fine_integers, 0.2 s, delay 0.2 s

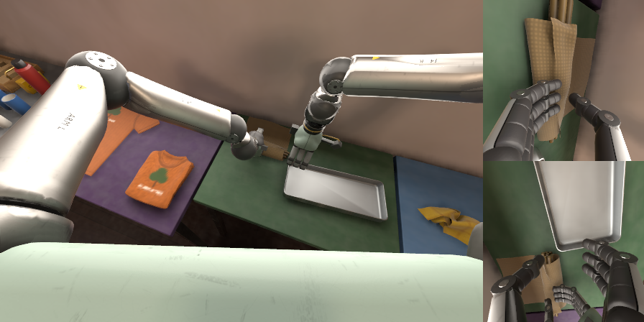R 494 -194 105, 1 1 -100, -93 37 0, 60, tips 0 -40 145, 23 38 146, 0 38 146, -23 38 147. L 591 -56 54, 65 -25 -71, 67 -26 70, 11, tips 0 17 145, 23 -12 146, 0 -12 146, -23 -11 145. Base. Camera 120 1 658, 53 2 -85, 3 -100 0
49427,-19430,10452,-17574,25918,55,6010,0,-3964,14491,2303,3773,14645,0,3815,14639,-2303,3780,14699,59121,-5609,5416,20132,13826,5619,1127,0,1738,14498,2303,-1175,14568,0,-1158,14556,-2303,-1140,14539,0,0,0

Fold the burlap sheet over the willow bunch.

49592,-19486,10392,-17581,25927,74,6074,0,-3967,14469,2303,3784,14638,0,3848,14614,-2303,3791,14691,55567,-3914,6497,21770,14921,4348,2874,0,1763,14472,2303,-2580,14880,0,-2866,15094,-2303,-2966,15068,10,-2,-3
